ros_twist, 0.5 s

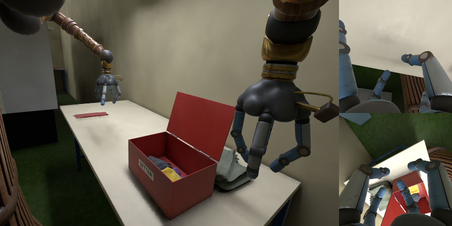R 443 -572 298, 0 0 -100, -25 97 0, 33, tips 0 -35 179, 58 0 179, 0 17 179, -57 0 179. L 472 413 226, 0 -1 -100, 83 -55 0, 51, tips 0 36 179, 146 0 158, 0 -35 179, -143 0 161. Base. Camera 55 -698 496, 63 72 -28, 76 -64 6

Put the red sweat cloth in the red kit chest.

right_twist: {linear: {x: 0.000, y: 0.001, z: 0.001}, angular: {x: 0.00, y: 0.00, z: 0.00}}
right_gripper: {position: 0.033}
right_thumb: {thumb_x: 0.000, thumb_y: 0.000, thumb_z: 0.000}
right_index: {index_x: 0.000, index_y: 0.000, index_z: 0.000}
right_middle: {middle_x: 0.000, middle_y: 0.000, middle_z: 0.000}
right_ring: {ring_x: 0.000, ring_y: 0.000, ring_z: 0.000}
left_twist: {linear: {x: 0.008, y: 0.238, z: -0.015}, angular: {x: 0.01, y: 0.00, z: 0.36}}
left_gripper: {position: 0.052}
left_thumb: {thumb_x: 0.000, thumb_y: 0.000, thumb_z: 0.000}
left_index: {index_x: 0.000, index_y: 0.000, index_z: 0.000}
left_middle: {middle_x: 0.000, middle_y: 0.000, middle_z: 0.000}
left_ring: {ring_x: 0.000, ring_y: 0.000, ring_z: 0.000}
cmd_vel: {linear: {x: 0.000, y: 0.000}, angular: {z: 0.000}}
